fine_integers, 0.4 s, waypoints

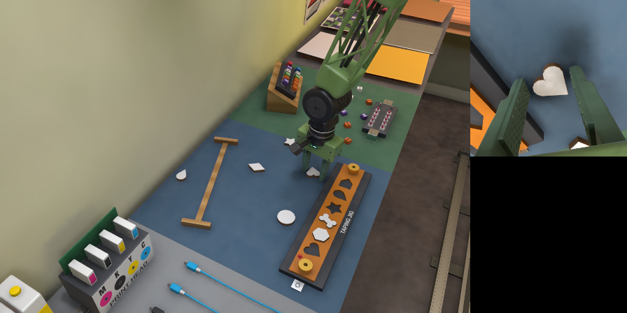R 643 -118 6, 0 0 -100, 98 -22 0, 45. Base. Camera 449 649 753, 37 -65 -67, -87 -50 -1
64280,-11774,576,-24528,-19586,-2,4475,0,0,0

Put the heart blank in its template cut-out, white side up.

64282,-11793,573,-24529,-19582,-2,475,5,-10,1
